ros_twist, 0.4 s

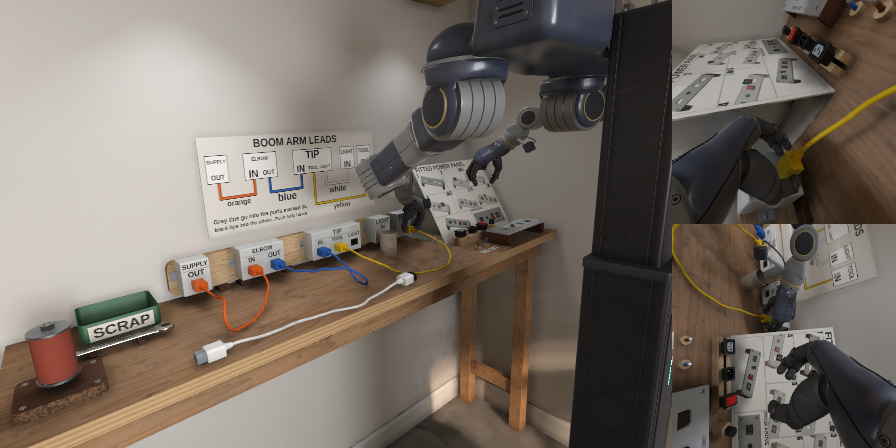R 411 -407 1093, 33 -34 -88, 71 71 0, 38, tips 15 21 124, 24 73 125, 6 73 125, -10 40 66, -21 39 59. L 588 -231 940, 44 -4 -90, -1 100 -5, 36, tips 17 -22 124, 24 -73 126, 7 -74 125, -10 -42 58, -22 -40 52. Base. Camera -287 754 1250, 78 -59 -21, -61 -79 -6

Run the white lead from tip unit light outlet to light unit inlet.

right_twist: {linear: {x: 0.000, y: 0.000, z: 0.000}, angular: {x: 0.00, y: 0.00, z: 0.00}}
right_gripper: {position: 0.038}
right_thumb: {thumb_x: 0.000, thumb_y: 0.000, thumb_z: 0.000}
right_index: {index_x: 0.000, index_y: 0.000, index_z: 0.000}
right_middle: {middle_x: 0.000, middle_y: 0.000, middle_z: 0.000}
right_ring: {ring_x: 0.000, ring_y: 0.000, ring_z: 0.000}
right_little: {little_x: 0.000, little_y: 0.000, little_z: 0.000}
left_twist: {linear: {x: 0.000, y: 0.000, z: 0.000}, angular: {x: 0.00, y: 0.00, z: 0.00}}
left_gripper: {position: 0.037}
left_thumb: {thumb_x: -0.002, thumb_y: -0.003, thumb_z: 0.001}
left_index: {index_x: -0.003, index_y: 0.002, index_z: 0.000}
left_middle: {middle_x: -0.002, middle_y: 0.001, middle_z: 0.000}
left_ring: {ring_x: 0.000, ring_y: 0.001, ring_z: 0.012}
left_little: {little_x: 0.001, little_y: 0.002, little_z: 0.010}
cmd_vel: {linear: {x: 0.000, y: 0.000}, angular: {z: 0.000}}
